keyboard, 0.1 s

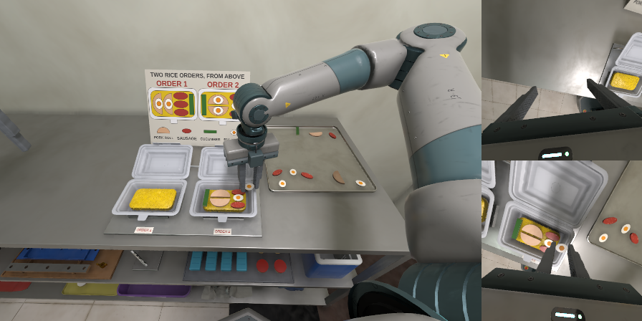R 26 445 357, 0 100 0, 96 0 27, 31. L -595 294 337, 0 100 0, 95 0 33, 128. Base. Head -19 44. Camera 1347, 0 69 72, 100 0 0

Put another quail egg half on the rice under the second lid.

R> a19 f1 s6 e4 x1
